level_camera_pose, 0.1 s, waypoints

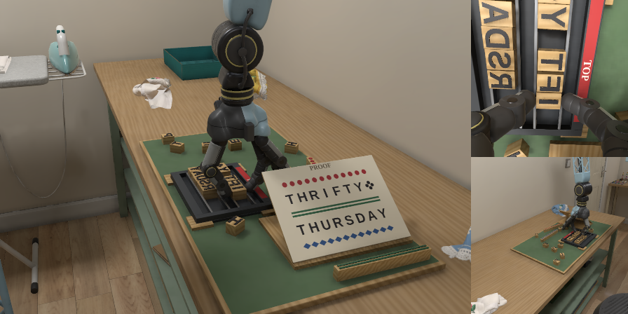R 9 435 823, 2 100 2, 93 -2 36, 29, tips 0 -28 176, 30 104 172, 0 24 178, -30 104 172. Camera 484, 0 41 91, 100 -1 0
R502609456502600502593498536029t500500500i500500500m500500500r500500500

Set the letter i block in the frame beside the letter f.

R502609456502600502593498536033t500497500m500503500
